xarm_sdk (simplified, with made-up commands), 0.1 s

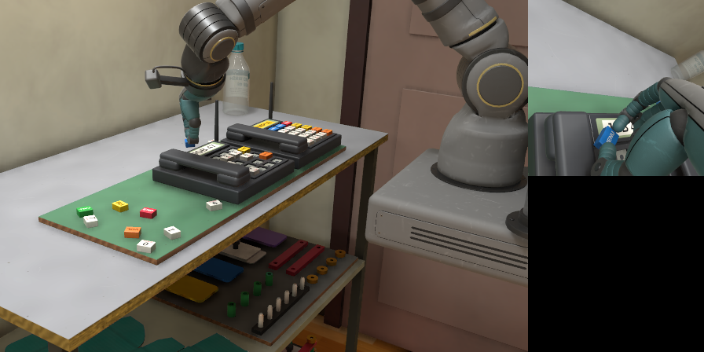R 465 234 782, 0 1 -100, 70 -72 -1, 8, tips 14 24 91, 15 52 92, 5 37 53. Base. Camera -121 992 1094, 47 -80 -36, -85 -52 4
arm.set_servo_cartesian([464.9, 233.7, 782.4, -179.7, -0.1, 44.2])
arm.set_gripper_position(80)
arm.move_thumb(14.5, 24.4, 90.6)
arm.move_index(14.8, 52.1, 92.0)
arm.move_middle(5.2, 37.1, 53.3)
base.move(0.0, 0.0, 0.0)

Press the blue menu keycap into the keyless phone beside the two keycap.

arm.set_servo_cartesian([455.6, 206.2, 781.9, -180.0, -0.1, 20.0])
arm.set_gripper_position(0)
arm.move_thumb(15.2, 30.9, 87.9)
arm.move_index(15.5, 46.0, 89.0)
arm.move_middle(5.2, 37.1, 54.0)
base.move(0.1, -0.1, 0.0)
